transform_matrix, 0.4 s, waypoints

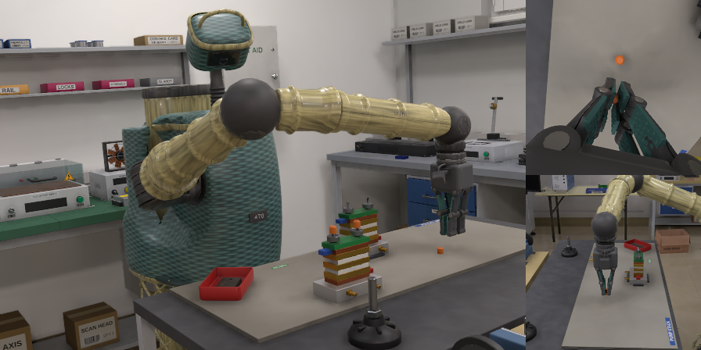R 675 193 61, 0 0 -100, -100 7 0, 7. Camera 1483 -972 410, -78 61 -15, 62 78 -6
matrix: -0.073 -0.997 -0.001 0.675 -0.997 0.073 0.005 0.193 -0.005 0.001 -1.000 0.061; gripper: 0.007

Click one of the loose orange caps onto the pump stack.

matrix: -0.082 -0.997 -0.006 0.606 -0.997 0.082 0.004 0.118 -0.003 0.006 -1.000 0.163; gripper: 0.000
